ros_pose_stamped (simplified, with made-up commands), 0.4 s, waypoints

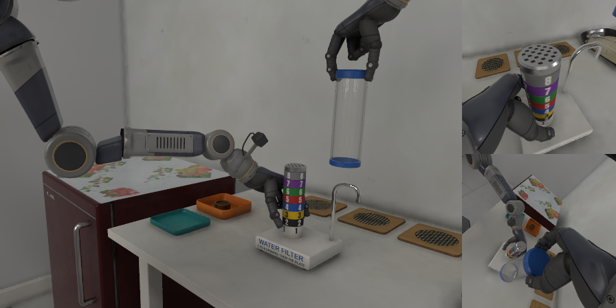R 593 -211 399, -1 0 -100, 2 100 0, 52, tips 16 13 124, 24 79 125, 7 80 126, -10 43 56, -22 42 51. L 591 -85 79, 1 -55 -83, -100 0 -2, 73, tips 15 -3 124, 24 -90 126, 6 -91 125, -10 -40 65, -21 -39 59. Base. Camera -76 -592 388, 67 72 -19, 73 -68 1
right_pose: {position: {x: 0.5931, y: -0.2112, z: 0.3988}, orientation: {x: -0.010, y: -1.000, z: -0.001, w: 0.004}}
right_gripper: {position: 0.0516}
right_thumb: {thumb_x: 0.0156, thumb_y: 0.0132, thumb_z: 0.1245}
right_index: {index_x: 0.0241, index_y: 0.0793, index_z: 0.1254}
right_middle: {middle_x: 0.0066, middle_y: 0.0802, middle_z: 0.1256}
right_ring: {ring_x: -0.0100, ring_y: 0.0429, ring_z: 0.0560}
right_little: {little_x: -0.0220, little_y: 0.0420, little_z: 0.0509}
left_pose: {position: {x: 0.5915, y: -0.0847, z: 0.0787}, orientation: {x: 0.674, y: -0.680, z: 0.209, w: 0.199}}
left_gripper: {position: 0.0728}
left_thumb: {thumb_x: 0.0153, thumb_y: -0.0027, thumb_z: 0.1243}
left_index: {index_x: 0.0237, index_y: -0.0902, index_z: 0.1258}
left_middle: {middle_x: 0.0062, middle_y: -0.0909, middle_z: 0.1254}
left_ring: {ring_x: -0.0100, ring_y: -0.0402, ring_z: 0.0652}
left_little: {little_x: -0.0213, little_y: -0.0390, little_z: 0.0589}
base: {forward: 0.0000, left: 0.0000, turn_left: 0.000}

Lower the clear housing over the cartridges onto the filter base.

right_pose: {position: {x: 0.5934, y: -0.1637, z: 0.3988}, orientation: {x: -0.010, y: -1.000, z: -0.001, w: 0.004}}
right_gripper: {position: 0.0366}
right_thumb: {thumb_x: 0.0192, thumb_y: 0.0521, thumb_z: 0.1134}
right_index: {index_x: 0.0216, index_y: 0.0593, index_z: 0.1214}
right_middle: {middle_x: 0.0062, middle_y: 0.0602, middle_z: 0.1203}
right_ring: {ring_x: -0.0101, ring_y: 0.0431, ring_z: 0.0560}
right_little: {little_x: -0.0217, little_y: 0.0420, little_z: 0.0508}
left_pose: {position: {x: 0.5921, y: -0.0786, z: 0.0800}, orientation: {x: 0.674, y: -0.680, z: 0.209, w: 0.199}}
left_gripper: {position: 0.0726}
left_thumb: {thumb_x: 0.0154, thumb_y: -0.0020, thumb_z: 0.1243}
left_index: {index_x: 0.0235, index_y: -0.0898, index_z: 0.1259}
left_middle: {middle_x: 0.0062, middle_y: -0.0913, middle_z: 0.1253}
left_ring: {ring_x: -0.0099, ring_y: -0.0401, ring_z: 0.0663}
left_little: {little_x: -0.0210, little_y: -0.0390, little_z: 0.0590}
base: {forward: -0.0002, left: 0.0000, turn_left: 0.000}
